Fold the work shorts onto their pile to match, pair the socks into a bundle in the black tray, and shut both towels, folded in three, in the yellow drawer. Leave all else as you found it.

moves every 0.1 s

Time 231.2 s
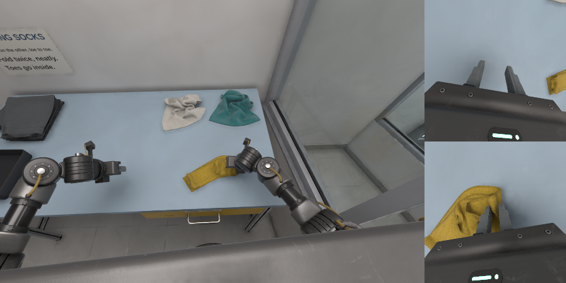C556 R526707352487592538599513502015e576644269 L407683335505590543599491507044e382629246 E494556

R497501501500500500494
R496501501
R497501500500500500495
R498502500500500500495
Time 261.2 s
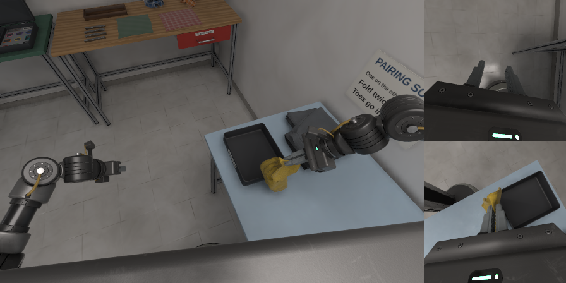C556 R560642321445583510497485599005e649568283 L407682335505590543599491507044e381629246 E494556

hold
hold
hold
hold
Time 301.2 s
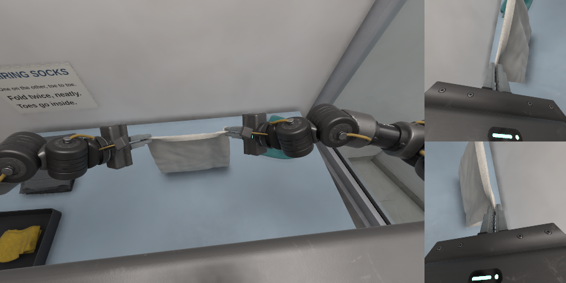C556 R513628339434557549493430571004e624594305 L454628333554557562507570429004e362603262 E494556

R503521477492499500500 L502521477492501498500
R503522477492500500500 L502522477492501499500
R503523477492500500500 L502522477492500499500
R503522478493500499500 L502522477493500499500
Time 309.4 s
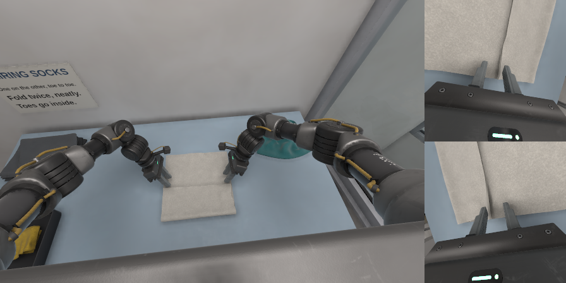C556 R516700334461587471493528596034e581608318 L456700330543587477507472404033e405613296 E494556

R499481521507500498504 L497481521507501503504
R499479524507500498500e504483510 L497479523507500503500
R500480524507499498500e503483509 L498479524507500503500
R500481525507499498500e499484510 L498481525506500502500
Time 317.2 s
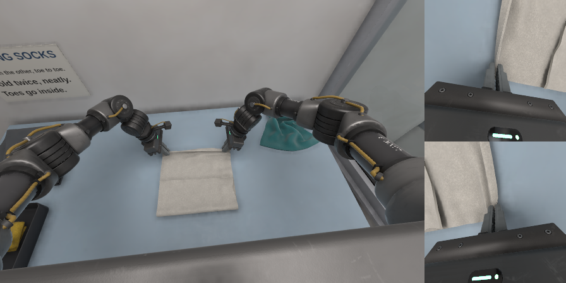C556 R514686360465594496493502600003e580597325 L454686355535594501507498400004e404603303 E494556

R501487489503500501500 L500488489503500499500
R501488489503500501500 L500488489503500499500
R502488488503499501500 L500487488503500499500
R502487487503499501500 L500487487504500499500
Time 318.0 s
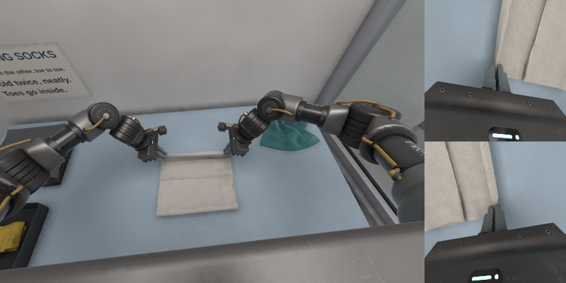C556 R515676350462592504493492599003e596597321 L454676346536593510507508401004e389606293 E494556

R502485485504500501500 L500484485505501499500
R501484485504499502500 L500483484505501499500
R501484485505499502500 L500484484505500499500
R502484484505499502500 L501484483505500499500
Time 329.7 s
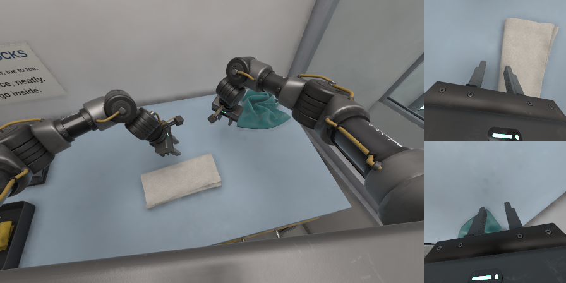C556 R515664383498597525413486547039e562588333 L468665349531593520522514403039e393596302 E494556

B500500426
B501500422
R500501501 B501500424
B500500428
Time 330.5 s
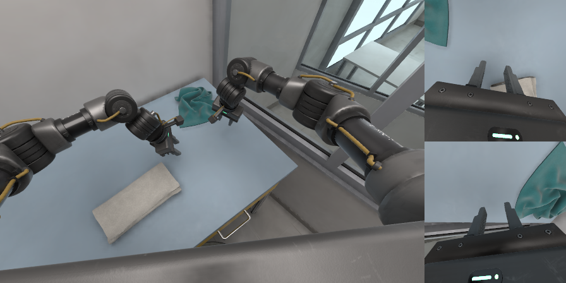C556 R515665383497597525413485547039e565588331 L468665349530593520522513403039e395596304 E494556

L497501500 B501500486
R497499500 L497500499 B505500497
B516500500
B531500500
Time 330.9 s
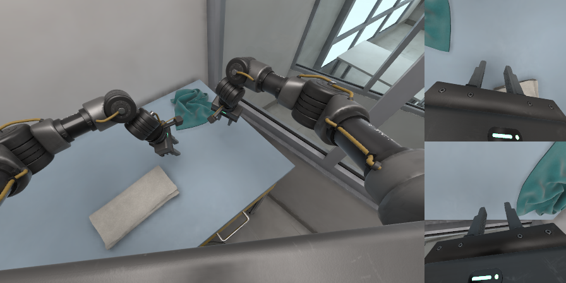C556 R515664384498597526413485547039e565588331 L468665350531593520522514403039e395596304 E494556

B544500500
B554500500
B560500500
B560500500
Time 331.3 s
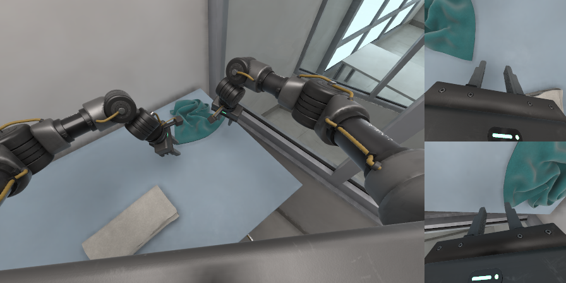C556 R515665382498597525413486547039e565588326 L468666348531593520522513403039e395596299 E494556

B559500500
B552500499
B542500499
B530500499
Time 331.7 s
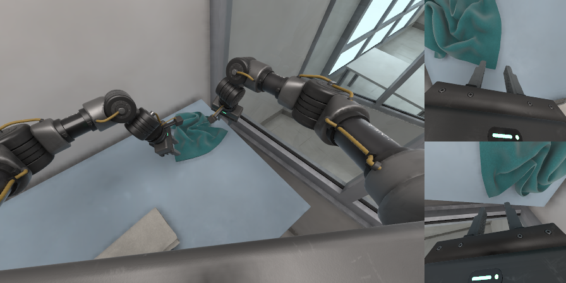C557 R515666382498597524413486547039e565588327 L468666348531593519522513403039e395596300 E494556

B516500500
hold
hold
hold
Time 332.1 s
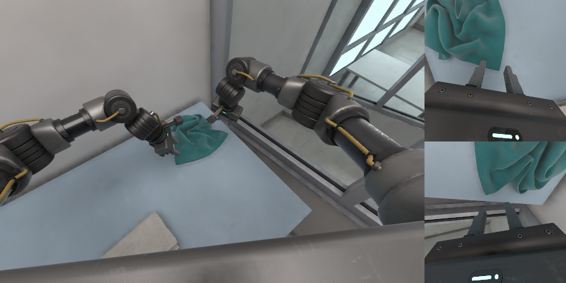C556 R515665383498597525413486547039e565588331 L468665349531593520522514403039e395596304 E494556

hold
hold
hold
hold
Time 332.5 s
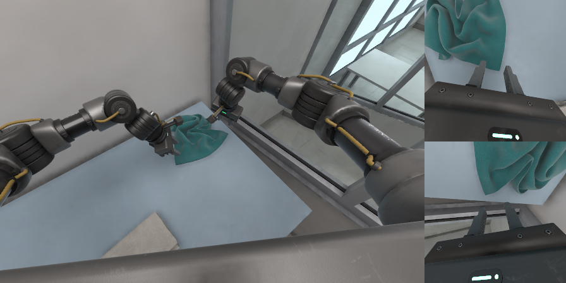C556 R515665382498597525413486547039e565588330 L468665348531593520522513403039e395596303 E494556

hold
R500505498500500498500 L500505499499500500500
R501512498500499497500 L500512499497500499500
R500518497499499496500 L500518499496499499500
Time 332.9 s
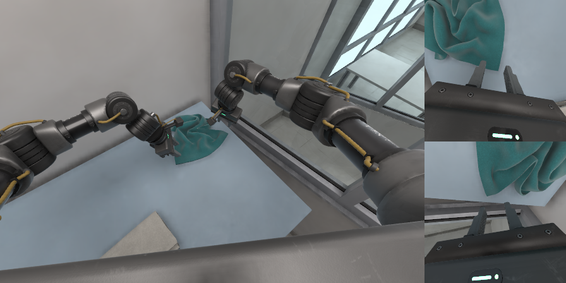C556 R515668382500597525412488547039e563589330 L468668348531593517522511403039e395597303 E494556

R500519497499499496500 L500519499497499499500
R500520496500499496500 L500520499497500499500
R501521496500499496500 L499520499497500499500
R501522497500499497500 L500521499
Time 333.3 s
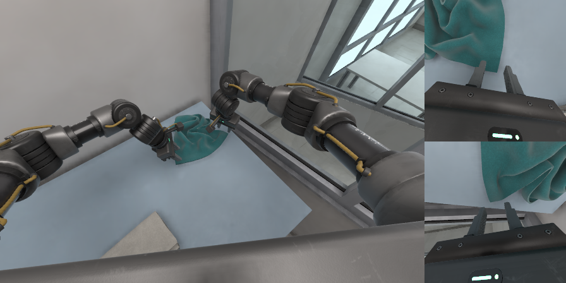C556 R515677381505597524411494546039e559592329 L468677348532594513523506403039e398600302 E494556

R500522499500500498500 L501522499499500500500
R500522499500500499500 L500521500
R500519500 L500519500
R500517500 L500517500
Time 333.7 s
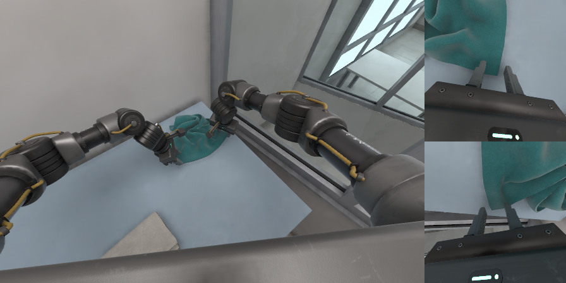C556 R515685381506597524411495546039e555595326 L468685348532594513522505403039e400604301 E494556

R500515500 L500514499
R500509500 L500509499
R500503500
hold
hold
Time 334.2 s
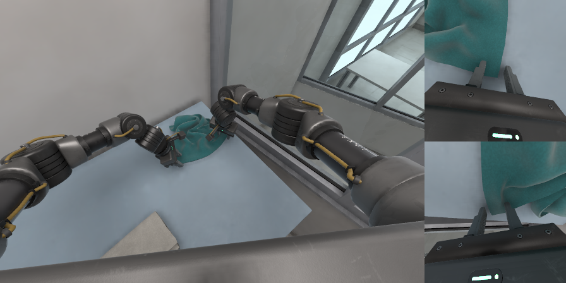C556 R515688381506597524411495546039e553597325 L468688348532594513522506403039e401606300 E494556

hold
hold
R500501500 L500501501
R500502501 L501502501
R500503501 L501503500
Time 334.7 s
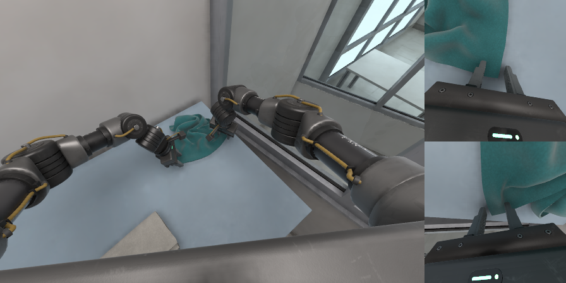C556 R515689381506597524411495546039e552597325 L468689348532594513522506403039e401606300 E494556

R501503500 L501503500
R500503500 L501502500
L501502500
R500502501 L501502500
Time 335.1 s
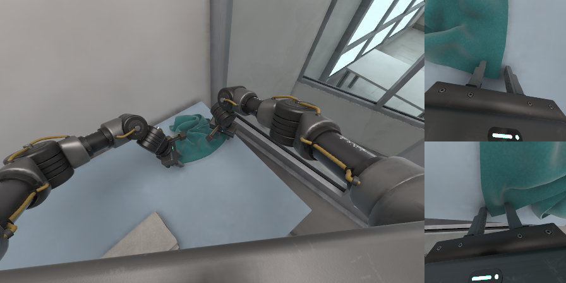C556 R515690381506597524411495546039e551597325 L468690348532594513523506403039e402607300 E494556

R501503501 L500503500
R501503500 L501502500
R500503501500500500494 L500502501500500500493
R498503502 L500502503
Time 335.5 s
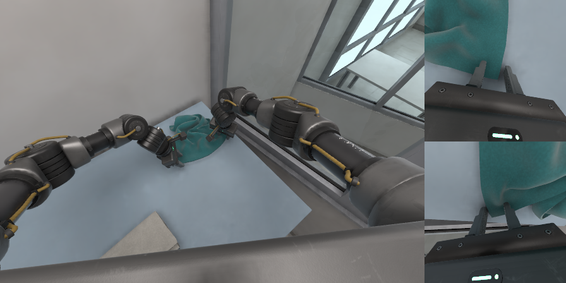C556 R515690382506597524411494546036e551598325 L468690349532594513523506403038e402607300 E494556

R497502502500500500489 L499502504499500500486
R496502502 L499502505
R496503502499500499490 L499502505499500500490
R495503502499500499490 L499502505
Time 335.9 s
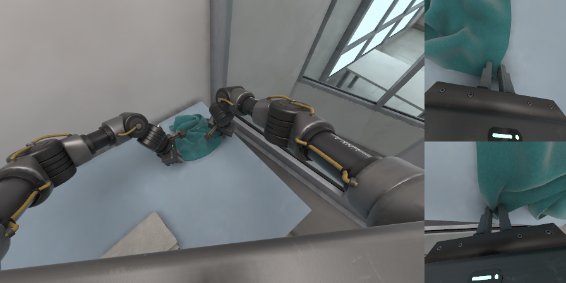C556 R513690383506597524411495546014e547597325 L468690351532594513523506403014e403606301 E494556

R496503502500500499495 L499502504500500500494
R496502502 L498503505
R497502502500500500495 L499503504500500500495
R498503501500500500495
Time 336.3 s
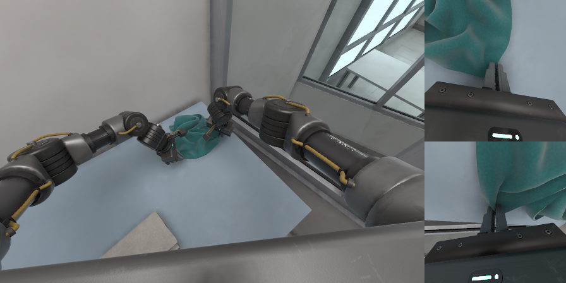C556 R512690383506597524411494546005e544596324 L468690352533594513523506403004e404606302 E494556

L500503501
R500503500
R500503500499500500500
hold
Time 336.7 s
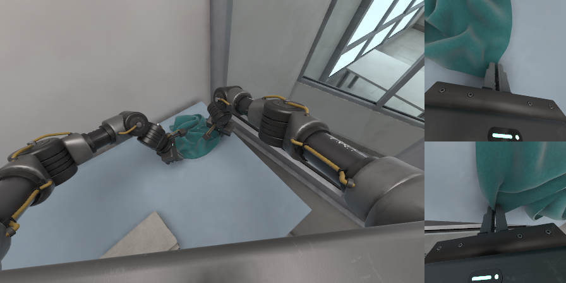C556 R512690384507597524411494546005e544596324 L468690352533594513523506403004e404606302 E494556

hold
hold
R500501500 L500501501
R500495500e499493499 L500495501e502492500
R500486500e498483499 L500486500e502483500
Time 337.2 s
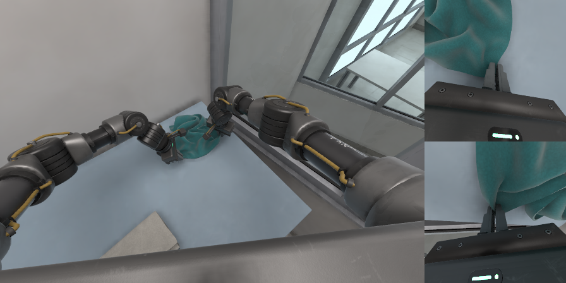C556 R512690383507597524411495546005e544596324 L468690352532594513523506403004e404606302 E494556

R500476500e500475500 L500476500e501476500
R500470499e504474502 L500471498e499475501
R500472499e504476502 L500472499e499476501
R500477500e501478501 L500477500e500477501
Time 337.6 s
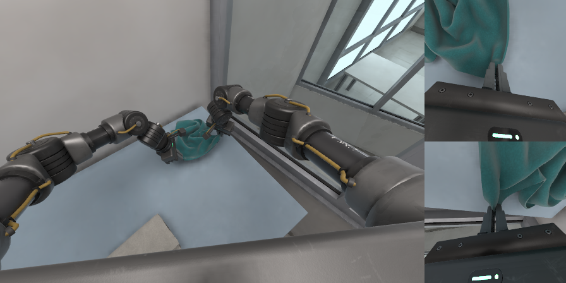C556 R512689383506597524411495546005e544596325 L468689352532594513523506403004e404605302 E494556

R501481500e499479500 L500480501e501479500
R500485501e495480497 L500485500e503481499
R500491500e495488497 L500492499e503488499
Re497496498 Le502496500
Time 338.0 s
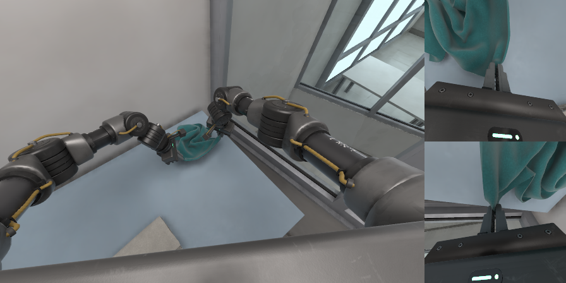C556 R512691383506597524411495546005e543597323 L468691352532594513523506403004e405606301 E494556

hold
R500500501
hold
hold
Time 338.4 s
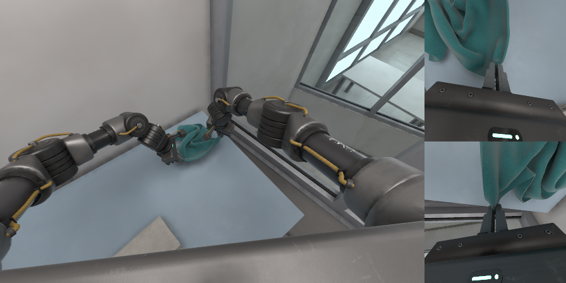C556 R512691383507597524411495546005e543597323 L468691352532594513523506403004e404606301 E494556

L500499500
R499496499500502502500 L499496500501499501500
R498492498499505504500 L496492500502499502500
R498488498498507507500 L494488501504498503500
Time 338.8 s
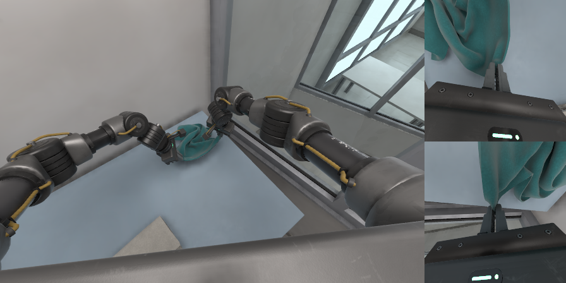C556 R512690383505597523413493548005e545597324 L467690352531594515524507403004e403606301 E494556

R498486498498508508500 L493486501505498503500
R498485497498508508500 L492485500506498503500
R497484497499508508500 L492484500506499503500
R496483497499508509500 L491483501506498503500
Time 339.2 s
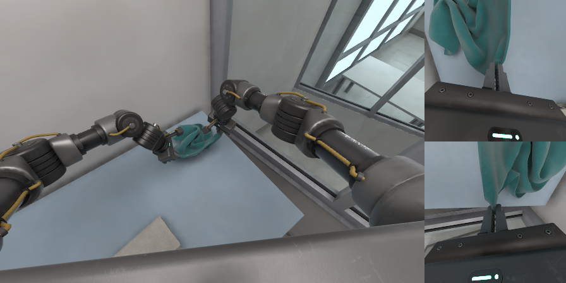C556 R510684382497598521420485558005e554596326 L464683352527594523525516405004e398604300 E494556

R496483497499509510490 L492483501506498503500
R496482497499509511500 L491481502507498504500
R496480496500509511500 L490480502507498504500
R496478496501509511500 L490478502508498504500
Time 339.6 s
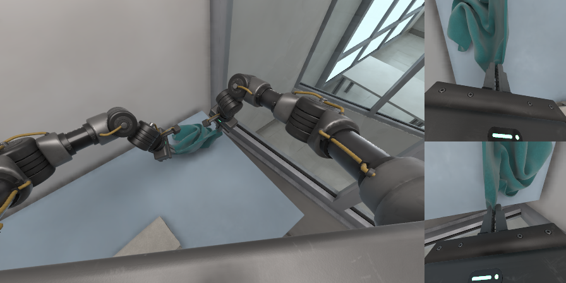C556 R509676381485597522430474567004e564597326 L460676353521592532527526407004e393602299 E494556

R495476496502510512500 L489477501508498504500
R495475496502510513500 L488475501509499504500
R495474496503510513500 L487473502509499504500
R495471496504510513500 L487471503510499505500
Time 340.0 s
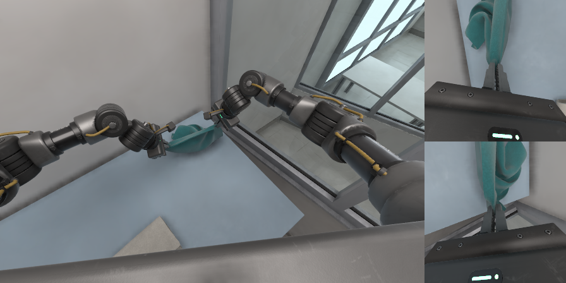C556 R507666379473592528446461575004e576600324 L455666354516589543527538412004e388598297 E494556

R494468495506510513500 L487468505511498505500
R493466495507509513500 L487467504512499505500
R493465495508508513500 L486464505513499505500
R493463496510508512500 L486463506513499505500e490483502
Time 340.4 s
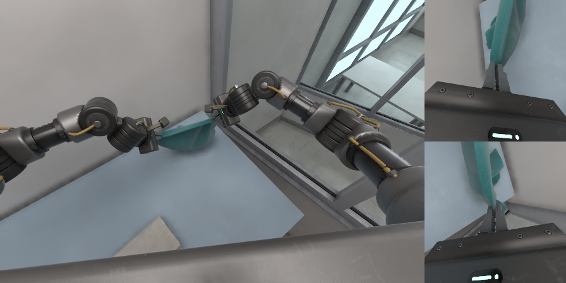C556 R504652377461583541464446576004e585604320 L450652355509581558525554420004e383593297 E494556

R493462495511507511500 L486462507513499505500
R493461496511506510500 L487462508512500504500
R494462496511505508500 L488462508512500504500
R494462497512504507500 L489463508512501504500
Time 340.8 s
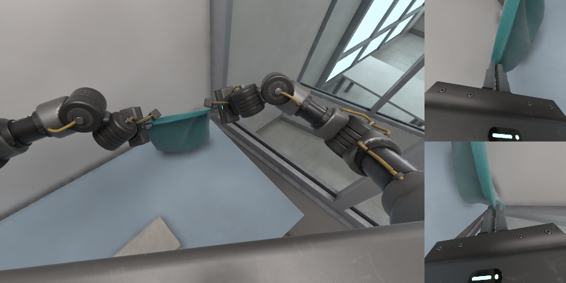C556 R501637375455570556479431570004e591606317 L445637358505570571522569431004e379586297 E494556

R494463497512504506500e507499498 L489464508512502504500
R494464498511504505500 L489464508512504503500
R493465499511503505500 L490465508512504502500
R493466499511503504500 L490467507511505502500
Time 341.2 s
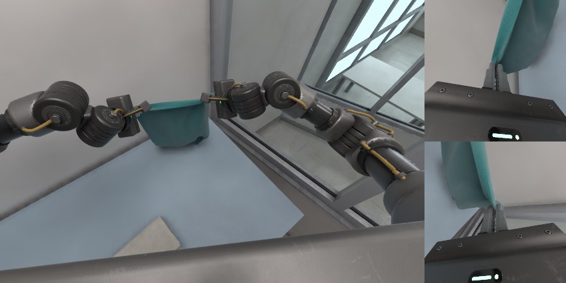C556 R499622375454557568488420559004e592605317 L441622362506558581516580442004e373582294 E494556

R494467499510503504500 L491467507511506501500
R495469499510502503500 L492469507510507501500e476498474
R495470500510502502500 L492470507510507501500e478498474
R495471500509501502500 L492470507510507501500
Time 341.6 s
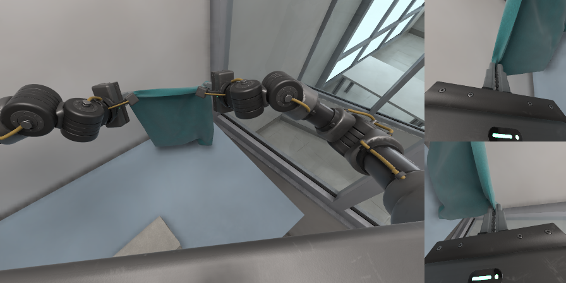C556 R497611374454546576493413549004e592604318 L438611364511548587511586451004e364581285 E494556

R495472500508501502500 L493471507509507500500
R496474500508501502500 L494473506509507500500
R496474500508501502500 L494474506509507500500
R497475501508501501500 L494475506508507500500
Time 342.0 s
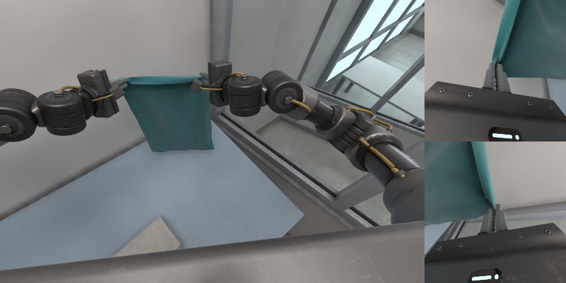C556 R494599375454535581496408538004e591602319 L435599367521536591505592462004e359581277 E494556

R497475501507500501500 L494475507507508500500
R498480500506500501500 L495480505506506500500
L497489503
hold
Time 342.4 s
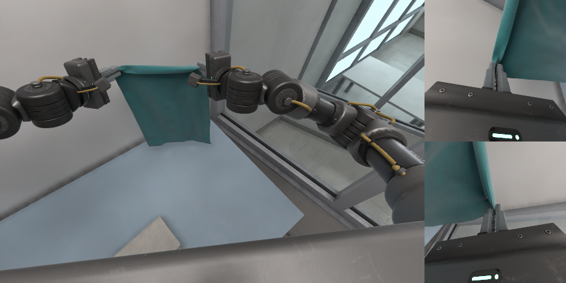C556 R493592375454529584497405531004e591599321 L433591369528529591503595469004e356579274 E494556

R501499500
L500501500500500500500
hold
hold
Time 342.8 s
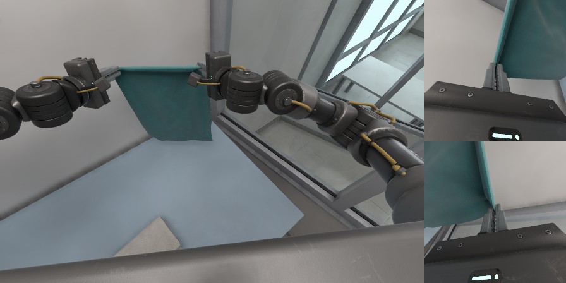C556 R493592375454529584497405531004e591599321 L433592369528529591503595469004e356579273 E494556

hold
hold
hold
hold
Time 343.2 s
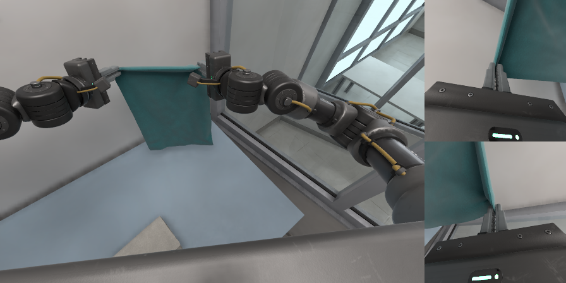C556 R493592375454529584497405531004e591599321 L433592369529529591503595469004e356579273 E494556

hold
hold
hold
hold
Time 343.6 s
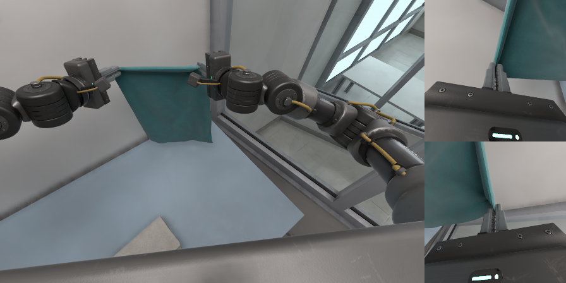C556 R493592375454529584497405531004e591599321 L433592369528529591503595469004e356579273 E494556

R501499500
hold
hold
hold
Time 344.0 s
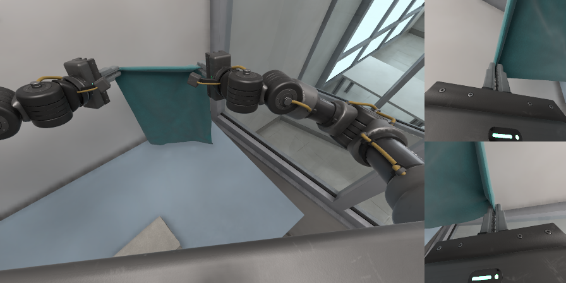C556 R493592375454529584497405531004e591599321 L433592369528529591503595469004e356579273 E494556

hold
hold
hold
hold
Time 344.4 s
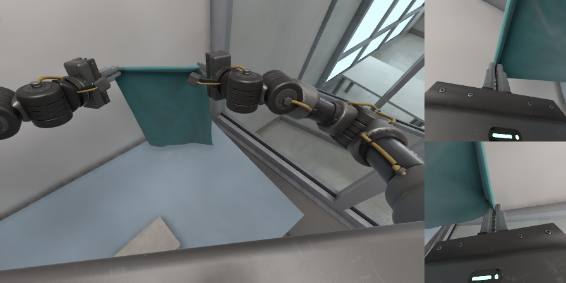C556 R493592375454529584497405531004e591599321 L433592369529529591503595469004e356579273 E494556

hold
hold
hold
hold
